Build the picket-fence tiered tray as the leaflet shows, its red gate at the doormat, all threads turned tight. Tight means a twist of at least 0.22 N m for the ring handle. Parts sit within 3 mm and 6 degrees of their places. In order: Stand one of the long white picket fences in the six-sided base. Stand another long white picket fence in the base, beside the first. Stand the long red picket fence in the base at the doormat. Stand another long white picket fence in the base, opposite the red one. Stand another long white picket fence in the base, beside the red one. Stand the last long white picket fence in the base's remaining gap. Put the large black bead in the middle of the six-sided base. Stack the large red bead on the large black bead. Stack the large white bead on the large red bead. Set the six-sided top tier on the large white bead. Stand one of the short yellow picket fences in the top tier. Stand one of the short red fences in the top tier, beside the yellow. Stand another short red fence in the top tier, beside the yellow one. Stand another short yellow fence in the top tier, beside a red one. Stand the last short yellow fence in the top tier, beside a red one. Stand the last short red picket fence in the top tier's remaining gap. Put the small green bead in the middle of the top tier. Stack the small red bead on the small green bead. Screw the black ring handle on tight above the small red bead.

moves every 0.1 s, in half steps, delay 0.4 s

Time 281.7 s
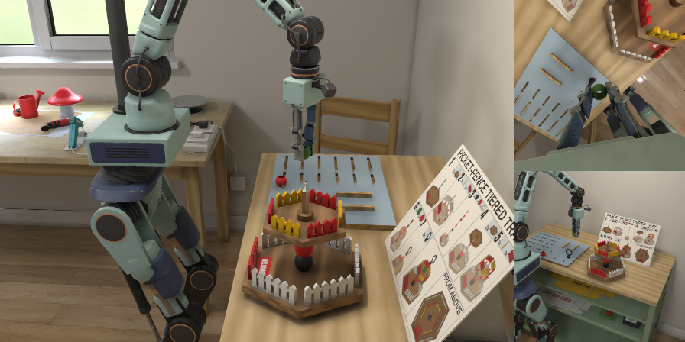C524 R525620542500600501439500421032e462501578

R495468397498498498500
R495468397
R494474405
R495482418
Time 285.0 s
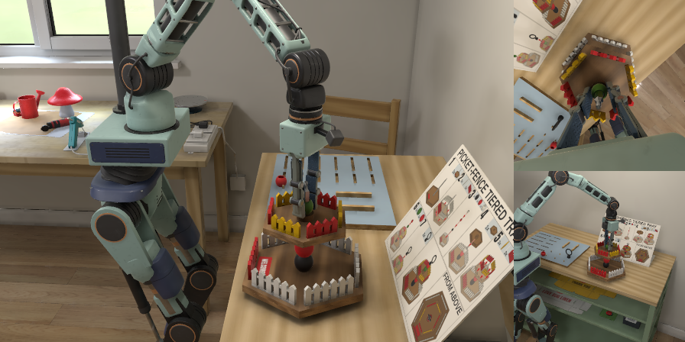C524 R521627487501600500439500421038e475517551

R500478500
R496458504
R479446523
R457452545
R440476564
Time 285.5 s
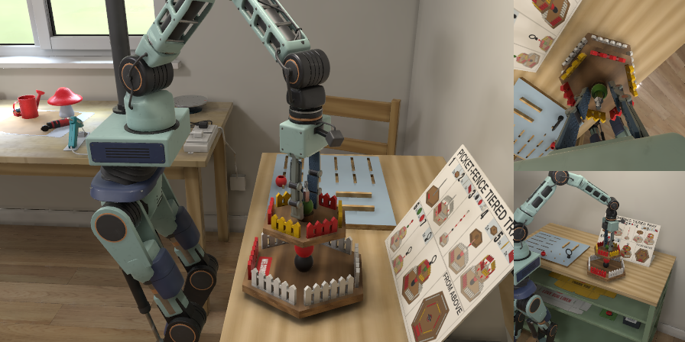C524 R521627487500600500439500421045e476517551

R433502576
R438518586502500502500
R448522593
R464524596
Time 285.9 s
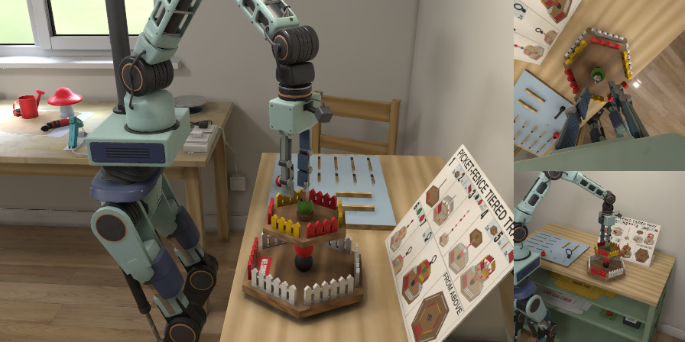C524 R515617493501600499438500421045e469510557

R477526603
R493526604
R503526606
R511526603
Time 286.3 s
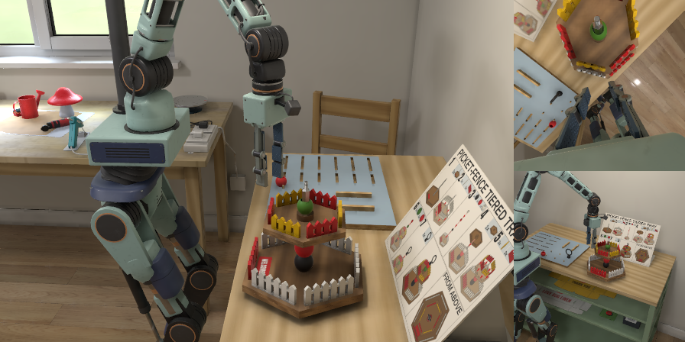C524 R502620513501600500439500421045e458501567

R517526605
R519526605
R521524604
R521526606
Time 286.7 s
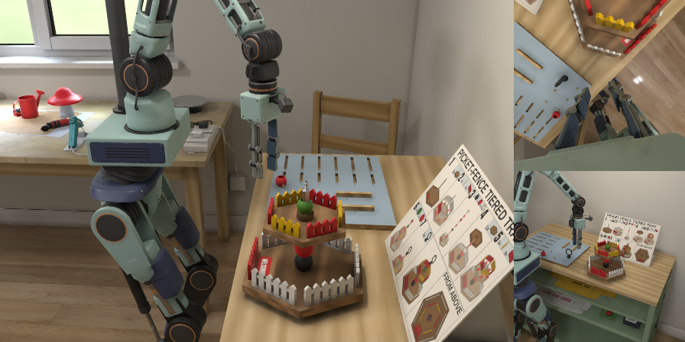C524 R501626535501600500439500421045e452497576

R521526606502500500500
R519526603
R520528601
R520534599502500500500
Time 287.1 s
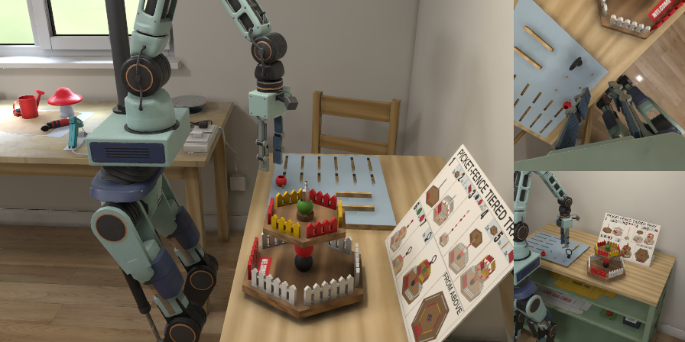C524 R505631555500600499439500421045e452496582

R520542595
R517550579
R512554563
R508548537
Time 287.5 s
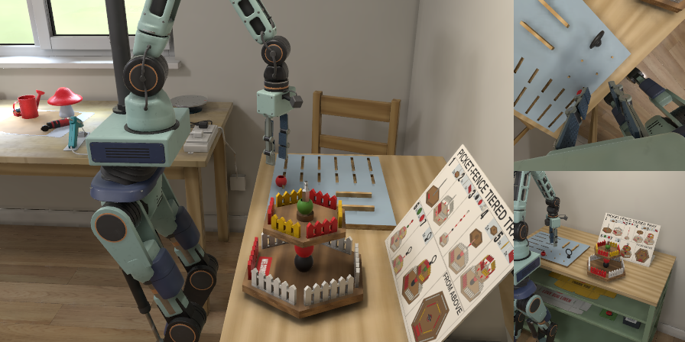C524 R510638580500600499439500421045e457498588

R505542518
R501532508
R500520502
R500510500
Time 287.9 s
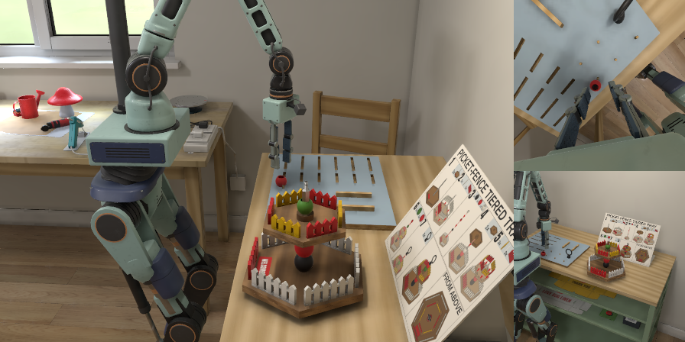C524 R514649596499600500439499421045e467503596

R500506498
hold
hold
hold
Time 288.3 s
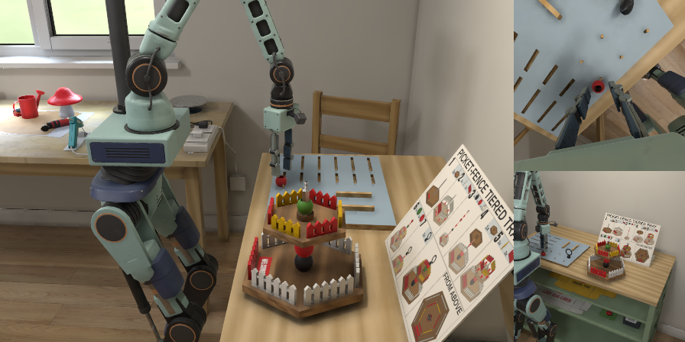C524 R514655598500600500439500421045e474507597

R498512506
R497528510
R499540508
R500542506
R500532502
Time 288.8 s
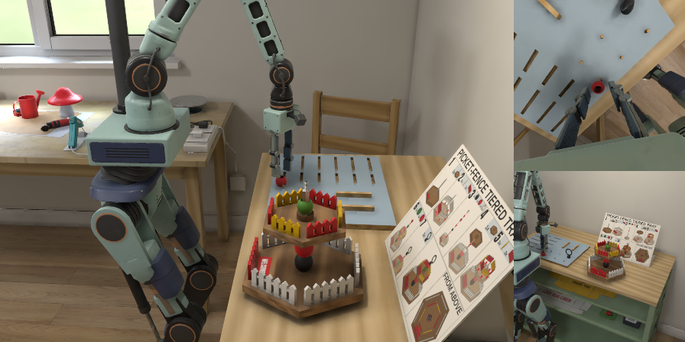C524 R514655597500600500439500421045e474507597

R500520500
R500510500
R500506500
hold
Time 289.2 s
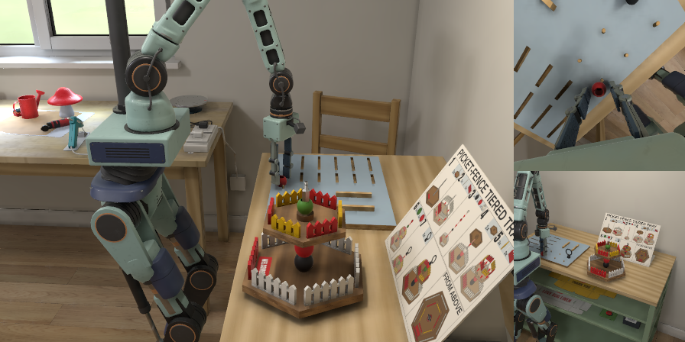C524 R514663599500600500439500421045e481512598

hold
R500500500500500500476
hold
hold
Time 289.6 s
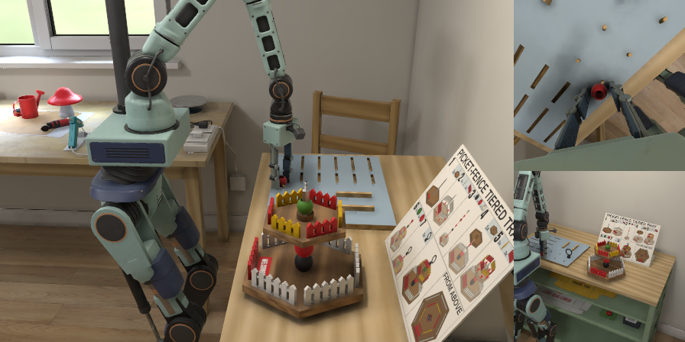C524 R514666599500600500439500421045e483514598

hold
hold
hold
hold
hold
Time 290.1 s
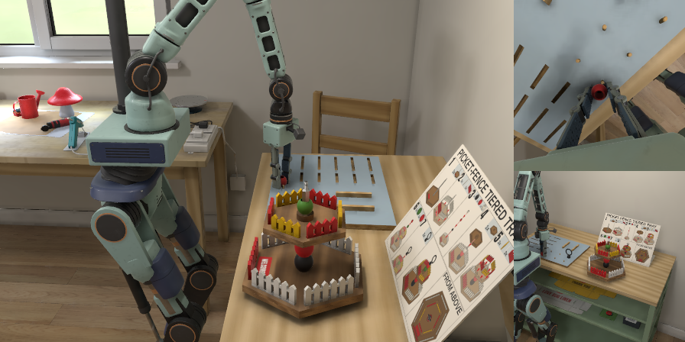C524 R514666599500600500439500421032e483514599

R498478498
R498454496
R501426488
R503408478
R502402462
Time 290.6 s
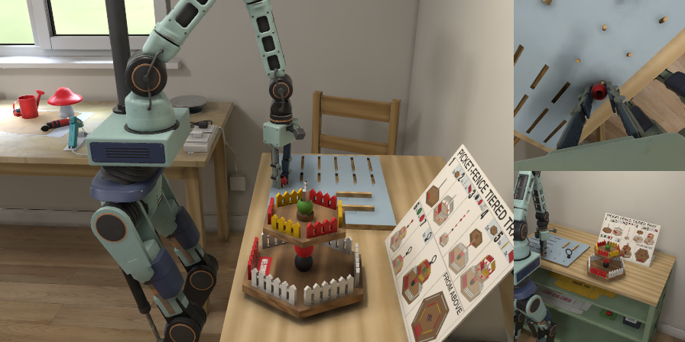C524 R514666599500600500439500421031e483514598

R504410444
R507424426
R508434412
R506448404
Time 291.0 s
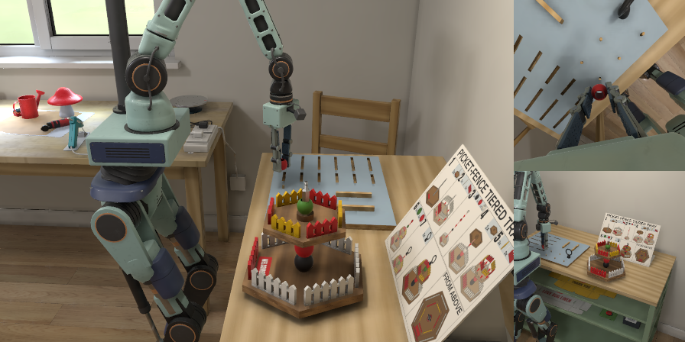C524 R514651597500600500439501421031e471505596

R509458398
R509464394
R509466396
R507466394
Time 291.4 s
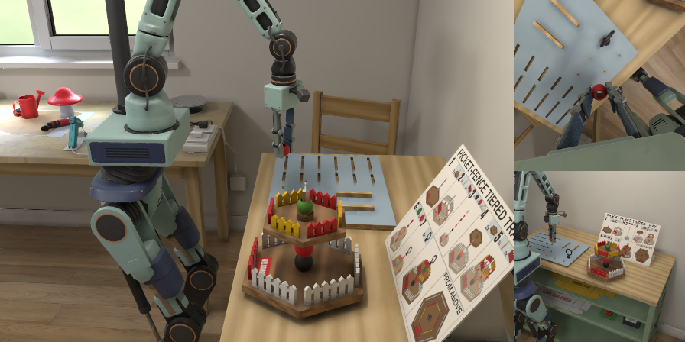C524 R515633579500600501439501421031e457498589

R507468396
R509468394
R509468394498500500500
R509468398
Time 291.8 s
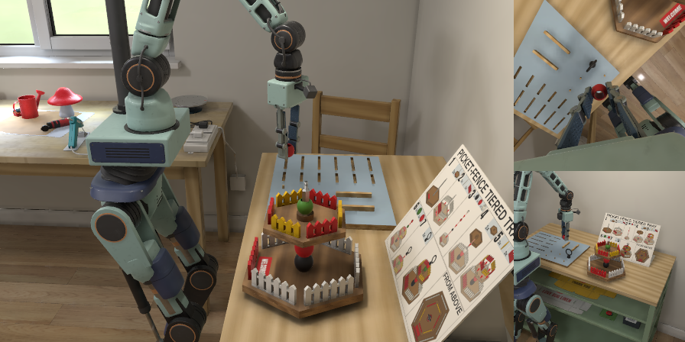C524 R516624557500600501439501421031e455497583

R507466396
R507466396498500500500
R507468396
R509468396
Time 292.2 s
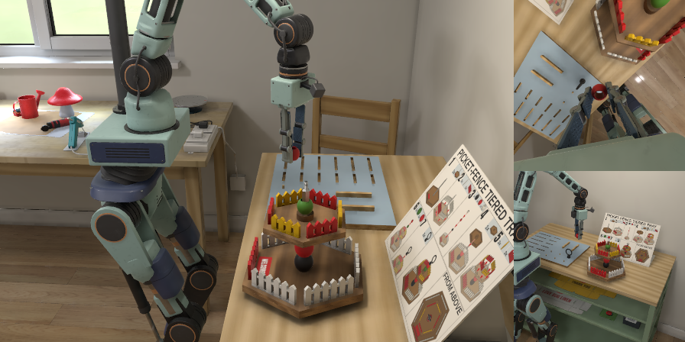C524 R518618537500600501439500421031e458499577

R509470396
R506474404
R505482416
R504492434
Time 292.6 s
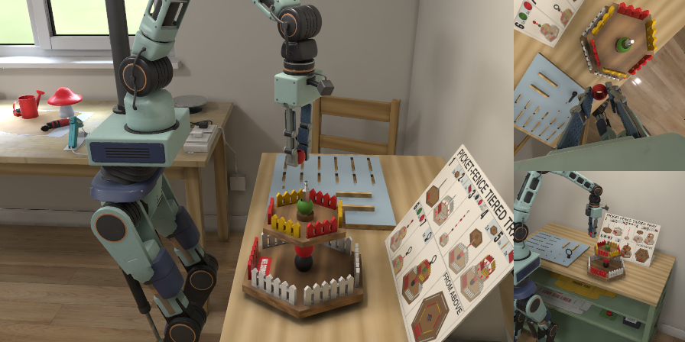C524 R519610511499600500439500421031e463502569

R505500452
R504508474
R501512488
R500510496
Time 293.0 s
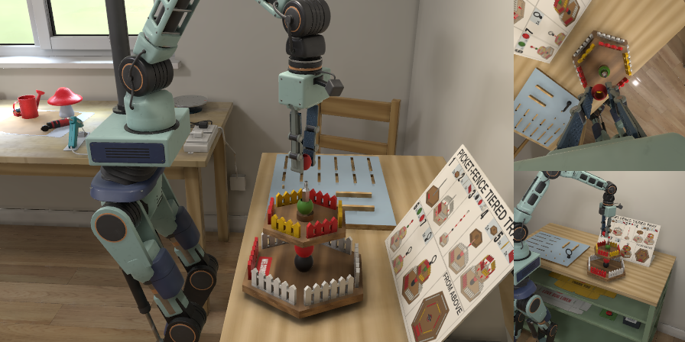C524 R521605492499600500438500421031e468509559

R500506500
hold
hold
hold
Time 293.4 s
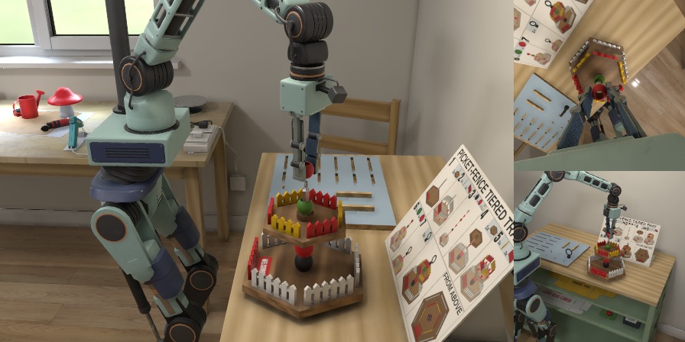C524 R521607486499600500438500421031e471512554

R500504500
R502514500
R502522500
R502526500
R500526500
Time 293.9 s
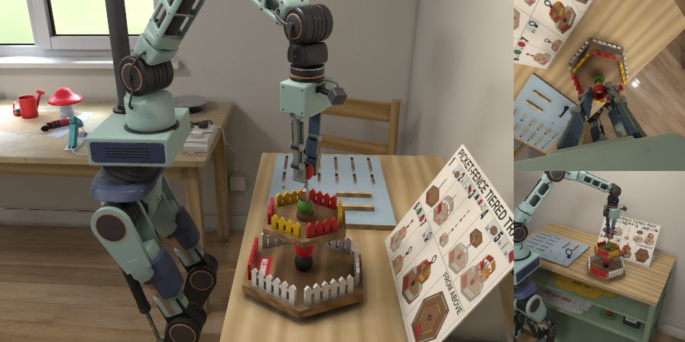C524 R521607486499600500438500421031e471512554

R500528500
R500528500
R500528500
R500522500
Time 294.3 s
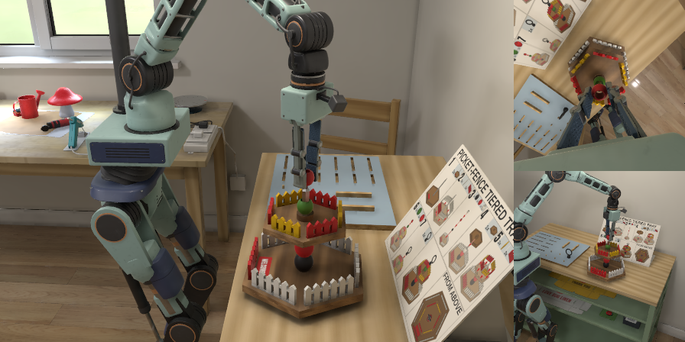C524 R521611487499600500438500421031e472513553

R500516500
R500510500
R500508500
R500504500500500500514
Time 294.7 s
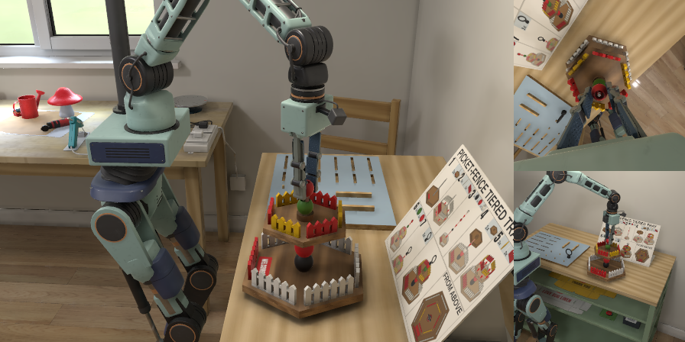C524 R521617487499600500439500421031e473515552

hold
hold
hold
R500498502
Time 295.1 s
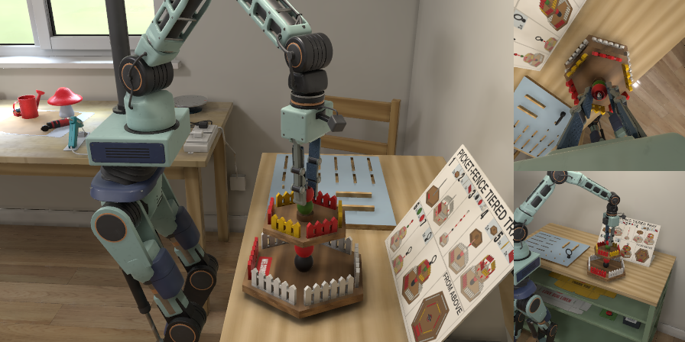C524 R521620487500600500439500421031e474515552

hold
hold
hold
R500478500
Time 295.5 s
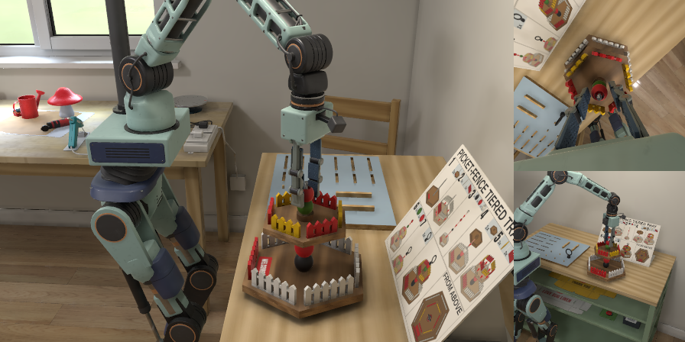C524 R521620487499600500439500421045e474516552

R496456504500500500520
R482448527500494500500
R470458556500488500500
R467488580500482500500
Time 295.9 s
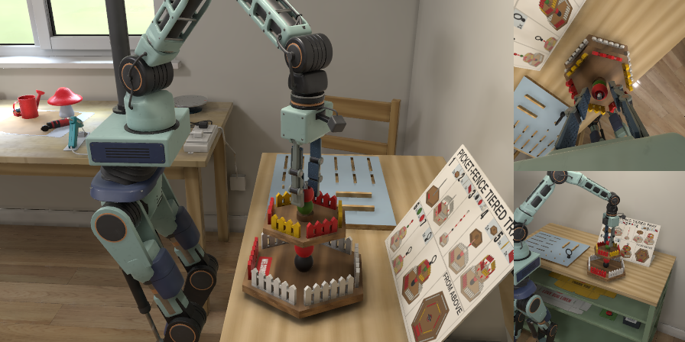C524 R521620487499600500439500421045e474515552

R470522594500478500500
R488540599500476500500
R505542605500476500500
R517540603502476502500
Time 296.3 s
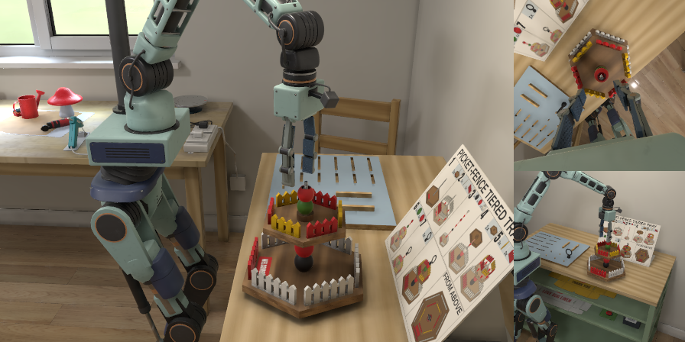C524 R517610495500600500443500418065e468509558

R526540600502476502500
R532542598500476500500
R532544598500478500500
R532548596502478500500
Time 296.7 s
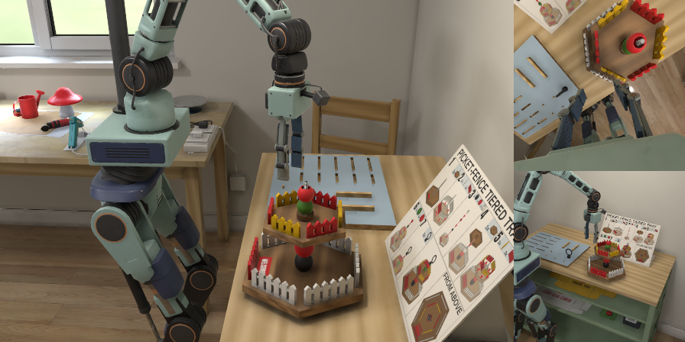C524 R515618517500600499459499409065e461502568

R530554590502478500500
R527560578502482500500
R520562559500486498500
R514558537500490498500
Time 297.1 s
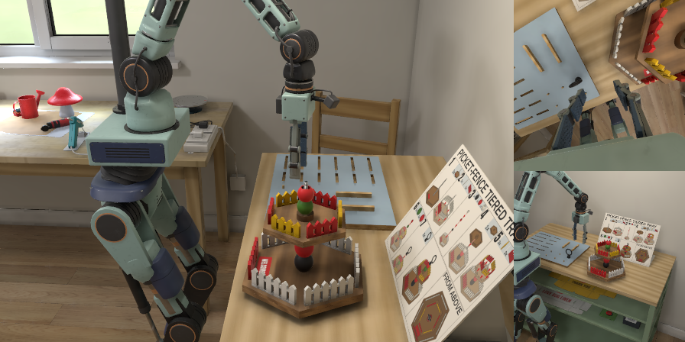C524 R522628538500600499476499403065e463502573

R507548520
R503532508
R502522502
R500512500
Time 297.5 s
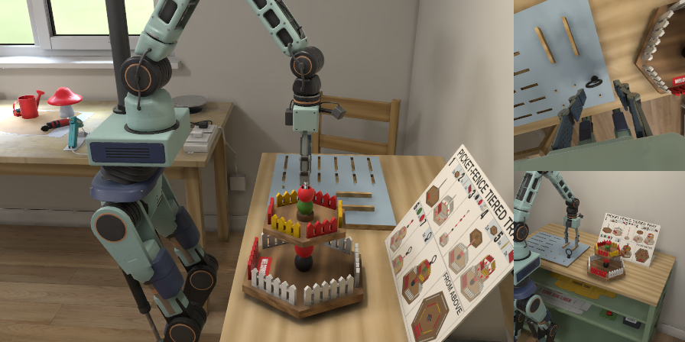C524 R527639552500600499487499401065e471506576

R500506500
hold
hold
hold
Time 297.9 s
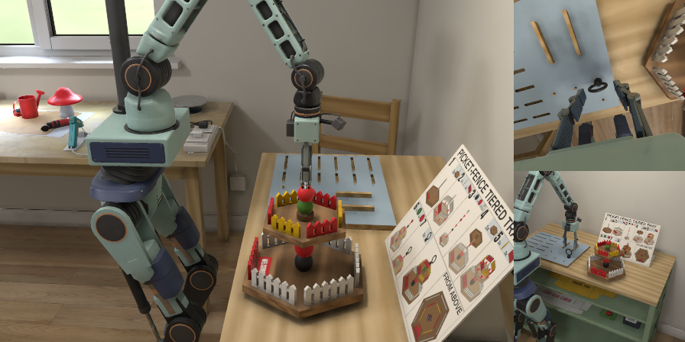C524 R528648555500600500489500401065e477509576

R496512502502498500500
R494526506
R494536506
R498540506
R498532504
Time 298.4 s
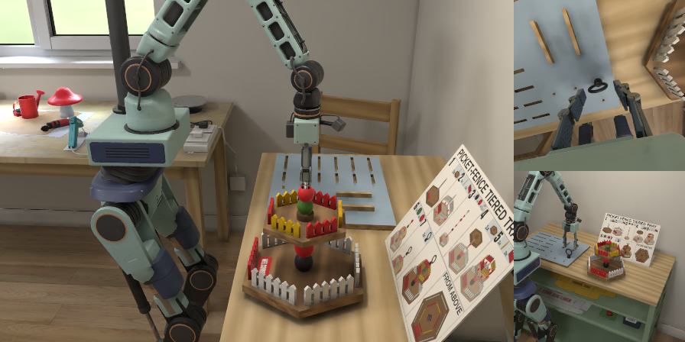C524 R528648555500600500489500401065e477509576

R500520502
R500510500
hold
hold
